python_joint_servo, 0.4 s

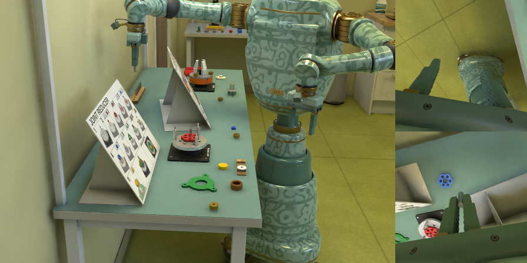R joints 106 55 -94 73 -129 118 -143, 541 -430 1108, 2 -6 -100, -86 -51 1, 9. L joints 87 48 -92 103 113 -99 76, 468 236 964, 0 0 -100, -17 -99 0, 66. Torso joints 368. Base. Camera 1887 742 1538, -78 -51 -37, -55 83 2
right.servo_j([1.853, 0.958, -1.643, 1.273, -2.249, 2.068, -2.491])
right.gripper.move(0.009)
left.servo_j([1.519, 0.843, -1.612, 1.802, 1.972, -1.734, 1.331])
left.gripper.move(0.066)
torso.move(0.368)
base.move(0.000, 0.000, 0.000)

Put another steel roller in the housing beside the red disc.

right.servo_j([1.852, 0.957, -1.644, 1.271, -2.249, 2.068, -2.492])
right.gripper.move(0.000)
left.servo_j([1.518, 0.843, -1.612, 1.799, 1.972, -1.734, 1.329])
base.move(0.007, 0.004, 0.000)
